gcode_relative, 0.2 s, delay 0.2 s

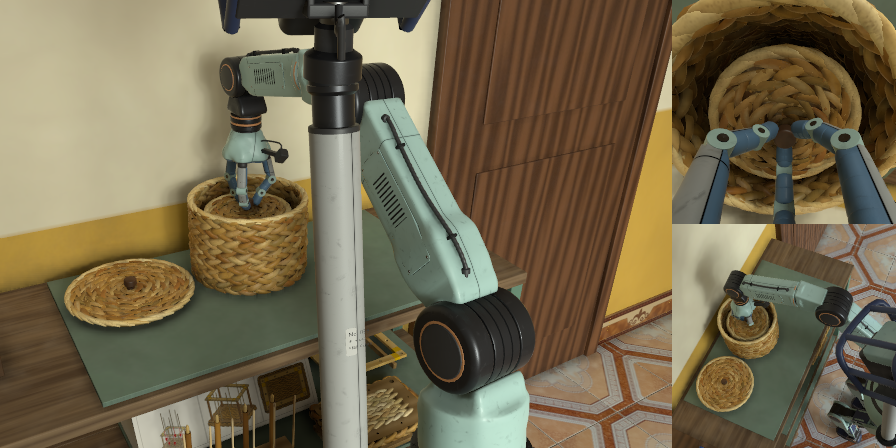R 575 120 162, -1 0 -100, 0 100 0, 16, tips 0 -15 146, 15 8 145, -14 8 146. Base. Camera -633 481 717, 82 -38 -43, -40 -91 4

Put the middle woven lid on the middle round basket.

G91 G1 X0.0 Y0.1 Z1.5 A0.0 B0.0 C0.0 S3.0
M100 (thumb) 0.0 -16.7 9.3
M100 (index) 21.1 12.3 14.9
M100 (middle) -20.9 12.0 14.9
